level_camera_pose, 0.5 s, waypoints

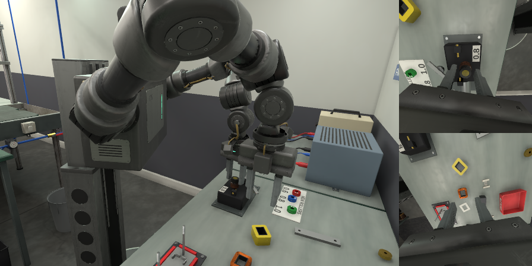R 151 283 441, 0 100 0, 87 0 -50, 44. L 138 378 695, 0 100 0, -71 0 71, 41. Base. Camera 466, 1 30 95, 100 -4 0
R538571360500600500587500450044 L535595424500600500429500571041 B500500500

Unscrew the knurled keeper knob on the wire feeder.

R538571360500600500586500449044 L534594424500600500543500590041
